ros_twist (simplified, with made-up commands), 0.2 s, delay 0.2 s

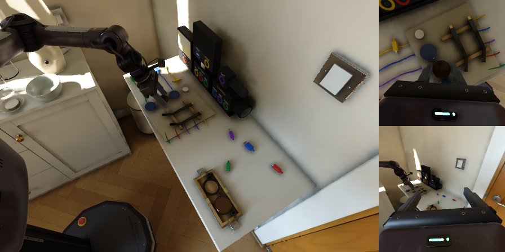R 443 -314 340, 66 74 -11, 75 -65 13, 110. L 542 309 45, 40 -15 -90, -36 -93 0, 47. Base. Camera 422 -266 662, 21 53 -82, 92 -40 -2

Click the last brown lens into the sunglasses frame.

right_twist: {linear: {x: 0.002, y: -0.003, z: -0.001}, angular: {x: 0.00, y: 0.00, z: 0.00}}
right_gripper: {position: 0.110}
left_twist: {linear: {x: 0.013, y: -0.247, z: 0.043}, angular: {x: 0.00, y: 0.00, z: -0.58}}
left_gripper: {position: 0.044}
cmd_vel: {linear: {x: 0.000, y: 0.000}, angular: {z: 0.00}}
